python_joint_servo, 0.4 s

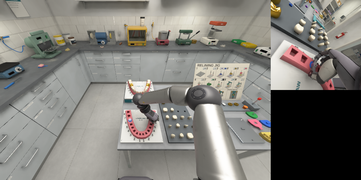R joints 114 14 45 93 116 90 -3, 442 -104 13, 0 0 -100, -46 -89 0, 4, tips 15 26 91, 19 47 92, 6 38 53, -9 37 47. Torso joints 764. Base. Camera 135 1 568, 74 1 -67, 2 -100 0
arm.servo_j([1.988, 0.247, 0.778, 1.615, 2.016, 1.575, -0.047])
arm.gripper.move(0.004)
arm.move_thumb(0.015, 0.026, 0.091)
arm.move_index(0.019, 0.047, 0.092)
arm.move_middle(0.006, 0.038, 0.053)
arm.move_ring(-0.009, 0.037, 0.047)
torso.move(0.764)
base.move(0.000, 0.000, 0.000)

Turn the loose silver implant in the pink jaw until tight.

arm.servo_j([1.995, 0.250, 0.780, 1.617, 2.017, 1.579, -0.050])
arm.gripper.move(0.010)
arm.move_thumb(0.014, 0.021, 0.091)
arm.move_index(0.020, 0.052, 0.092)
